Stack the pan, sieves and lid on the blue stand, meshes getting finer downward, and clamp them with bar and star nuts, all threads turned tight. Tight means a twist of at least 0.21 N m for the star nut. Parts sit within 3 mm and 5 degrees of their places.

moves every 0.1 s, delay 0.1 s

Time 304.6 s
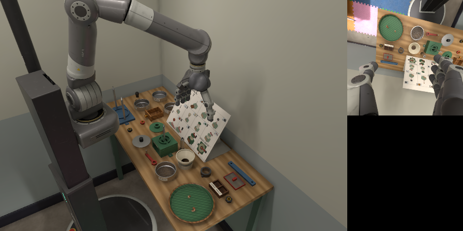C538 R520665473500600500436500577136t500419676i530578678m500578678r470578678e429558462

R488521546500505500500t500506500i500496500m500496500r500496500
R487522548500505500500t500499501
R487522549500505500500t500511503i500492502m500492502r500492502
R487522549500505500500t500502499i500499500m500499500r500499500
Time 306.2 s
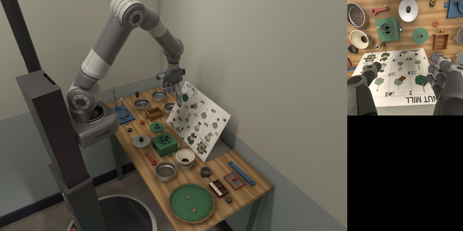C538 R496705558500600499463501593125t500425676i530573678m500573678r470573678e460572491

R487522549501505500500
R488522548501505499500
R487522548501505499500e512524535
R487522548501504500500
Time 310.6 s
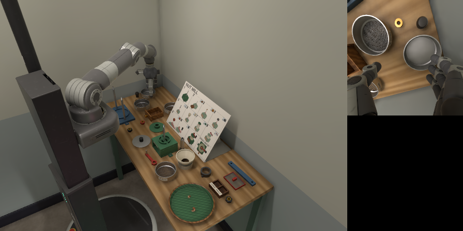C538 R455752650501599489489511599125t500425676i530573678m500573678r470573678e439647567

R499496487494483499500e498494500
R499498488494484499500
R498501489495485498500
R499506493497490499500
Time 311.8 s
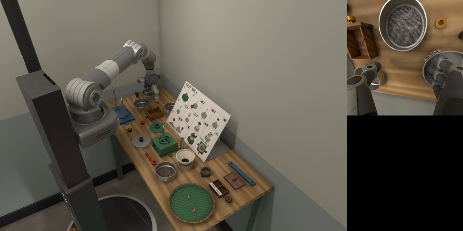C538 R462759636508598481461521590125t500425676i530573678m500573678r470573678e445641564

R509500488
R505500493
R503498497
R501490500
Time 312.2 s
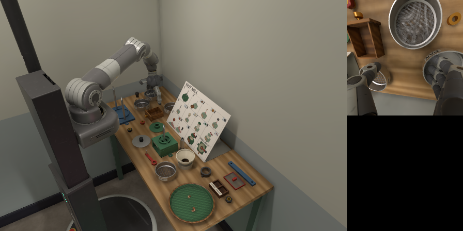C538 R464758632508598481461521590125t500425676i530573678m500573678r470573678e447638563

R499483502r500499500
R496483508502500500500
R493488515504500501500
R490495525506500503500
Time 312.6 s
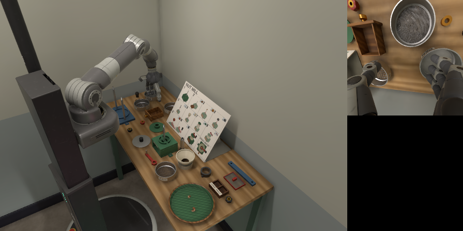C538 R463752636508598484461518590125t500425676i530573678m500573678r470573678e447634562

R487502532508500504500
R487505534509500504500
R487504532509500503500
R491503523507500502500
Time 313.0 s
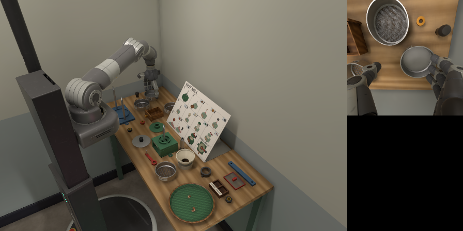C538 R457753650502600496461505592125t500425676i530573678m500573678r470573678e444641565

R494502514504500501500
R497501508503500501500
R498501505
hold
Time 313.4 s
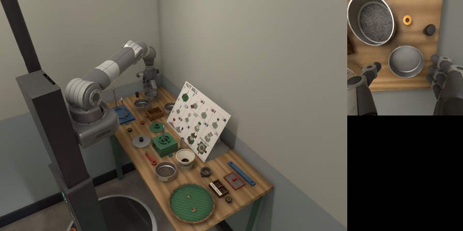C538 R455754655500600500461500592125t500425676i530573678m500573678r470573678e443644565

hold
hold
R499508501
R499517501
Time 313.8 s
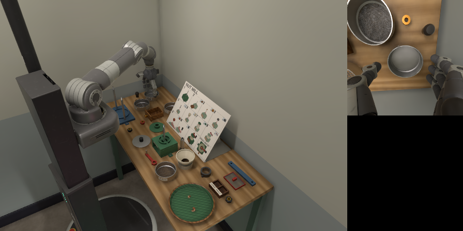C538 R455755655500600500461500592125t500425676i530573678m500573678r470573678e442645566

R498519501
R499514501t500504500i500495500m500495500r500495500
R500509500t500512500i500488500m500488500r500487500
R501505500i500487500m500487500r500487500
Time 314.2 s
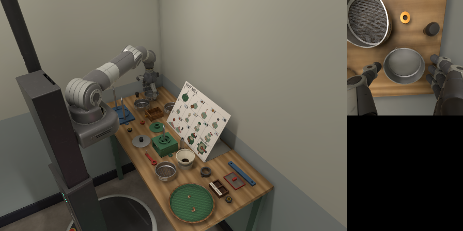C538 R454762655500600500461500592117t500428676i530568678m500568678r470568678e441651567

R500502500t500509500i500488500m500487500r500487500
R500501500t500494500i500494500m500494500r500494500
Ri500495500m500500501r500495500
Rt500501500i500499500m500498500r500499500
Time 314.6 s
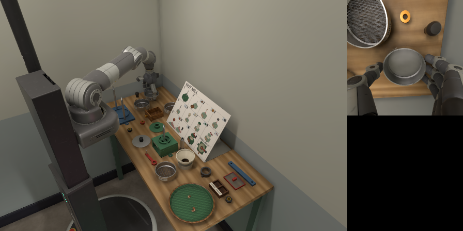C538 R454762655500600500461500592109t500429676i530557678m500561678r470556678e441652567

Rt500511501i500494500m500493500r500494500
Rt500518501i500492500m500489500r500492500
R500498500
R500489500t500515500i500493500m500487500r500492500e505491497
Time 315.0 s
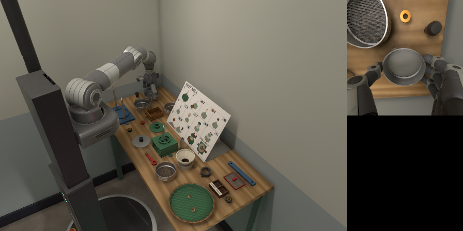C538 R454762655500600500461500592104t500433676i530553678m500560678r470553678e441652567

R499478499500501500500
R496465493500504500500
R489458487500508500500
R483459478500513500500
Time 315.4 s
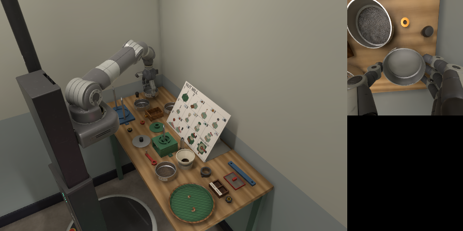C538 R452749653501600500467500594104t500433676i530553678m500560678r470553678e445636564

R477466470500515500500
R475471466499516501500
R472473464499516501500
R471474463499516500500e496455479
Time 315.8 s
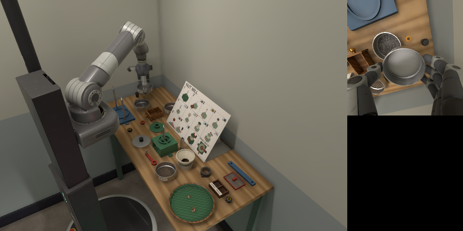C538 R442736638500600501490499599103t500433676i530553678m500560678r470553678e445612556

R471474462499516500500e493457478
R471474463499516501500
R471474463499516501500
R470475463499515501500
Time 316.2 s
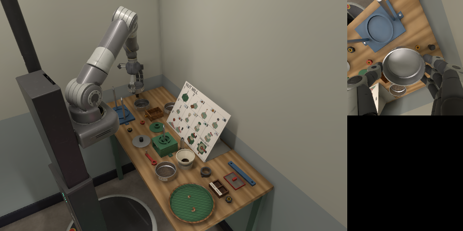C538 R429725622501600501515499599103t500433676i530553678m500560678r470553678e441593545

R469476464499515501500
R466480466499516500500
R464486469499516500500
R467499475499514501500
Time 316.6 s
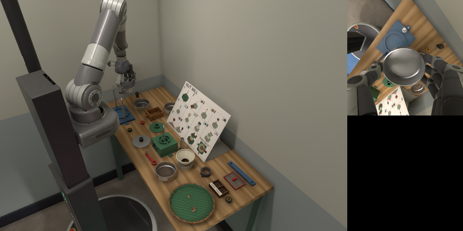C538 R415716606501600501538499592103t500433676i530553678m500560678r470553678e431579536

R473512483499512501500
R482530490499508500500
R490543495
R496551498e502529529
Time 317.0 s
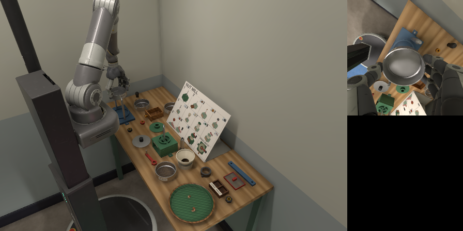C538 R406728600501600500549500587103t500433676i530553678m500560678r470553678e426582542

R499551500
R501545499
R500537499
R500525500
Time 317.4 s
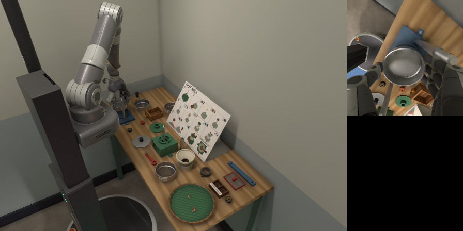C538 R406748600500600499549500587103t500433676i530553678m500560678r470553678e426595553

R500514500
R500506500
R500504500
hold
